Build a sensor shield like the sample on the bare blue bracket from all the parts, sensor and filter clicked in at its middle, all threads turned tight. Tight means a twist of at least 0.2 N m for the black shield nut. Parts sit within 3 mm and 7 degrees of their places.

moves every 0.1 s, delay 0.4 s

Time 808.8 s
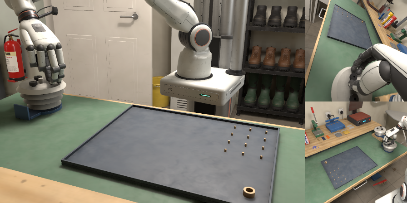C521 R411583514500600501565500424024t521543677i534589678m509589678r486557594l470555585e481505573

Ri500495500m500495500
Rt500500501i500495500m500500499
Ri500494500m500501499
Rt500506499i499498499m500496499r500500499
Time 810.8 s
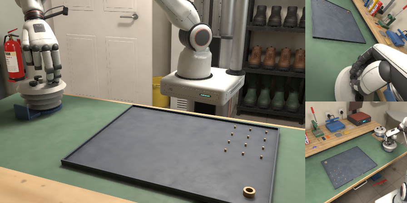C521 R411584514502600501537500407013t517545676i534577677m510581678r486559581l469559573e488497577

R501498501500512501500
R500498500500508500500t514529490m497482491r500501499
R500498500500506500500
R501498501500506500500
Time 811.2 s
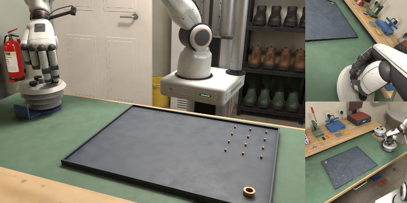C521 R412584514502600501514501401012t515545676i534577677m510582678r486560580l469559573e494491580

R502497500500506501500t514529490
R501497500500506500500
R501498500500506500500
R500498501500506500500t516529490i496488495
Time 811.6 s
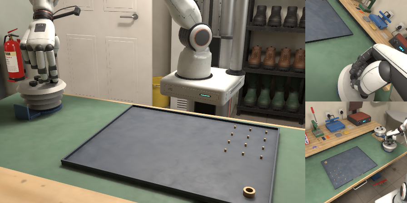C521 R411584514503600501505501400012t516546676i534577677m507581678r486561579l469559572e496490581

R501499501500498500500
hold
hold
hold
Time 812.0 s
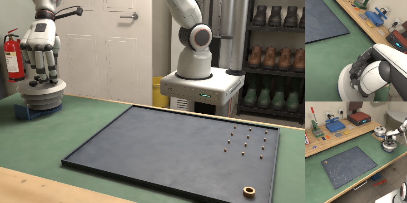C521 R412584514503600501497501400012t516546676i534577677m507581678r486561579l469559572e498488581

Rt517529490i497487495
Rt510517496i498493498m500490496
Rt501502500i500499500m500499500
R501498500t499499500i500501500m500501500
Rt500499500i500502500m500501500
Rt501498499i499502499m500502499
Rt501498499i499503499m500502499
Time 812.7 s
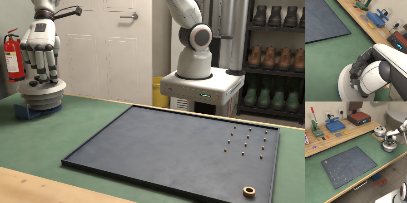C521 R412584514503600501502501400013t517545676i534578678m507582678r486561579l469559572e497489581

R501499501t503493500i500512500m500510499r500499502l500499502
Rt504493501i500514500m501509500r500497509l500499505
Rt504496501r500499507l501496506
Rt502501500i500504500r500499504l501498507
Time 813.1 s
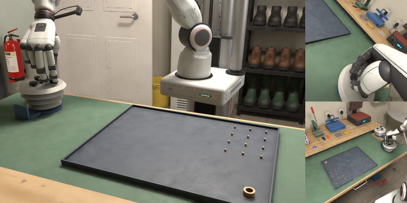C521 R412583514503600501501501400019t516542676i534581678m507584678r486561579l469559572e497489581

Rt501503500r500500503l500500504
Rm501500500l500501504
R501499500500498500500i500499500r500500503l501500502
R501499500500493500500t501501500r500500503l501500502
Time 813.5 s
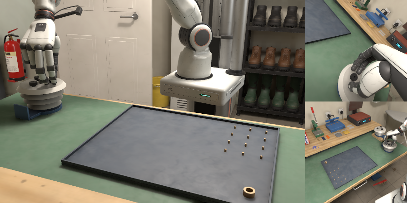C521 R412583514503600501501501400036t520536676i534595677m508593678r486559587l469556578e497489581

R501499501500487501500r500500503l501499502
R501499501499482501500
R501499501499479500500r500499502
R500500501500478500500
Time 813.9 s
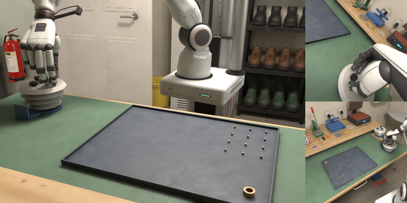C521 R412583514503600501503501400033t521539676i534594678m509593678r486558590l469556583e496490581

R501500500500478500500
R501499500500478500500
R501499501500480499500
R501500501500483499500
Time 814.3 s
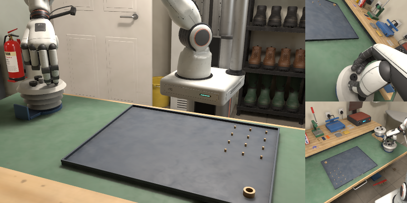C521 R411583514501600500531500405033t521539676i534594678m509593678r486558593l470556584e489495578

R501500501501489500500
R501499500501495500500
hold
hold
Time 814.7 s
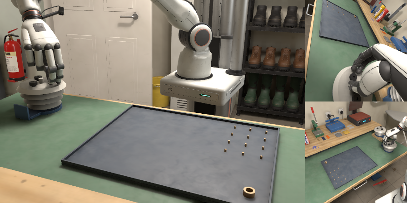C521 R411583514500600499559499419033t521539676i534594678m509593678r486557593l470556584e482503574

hold
Rt500504500i500496500m500495500
R501499501
Rm500495500
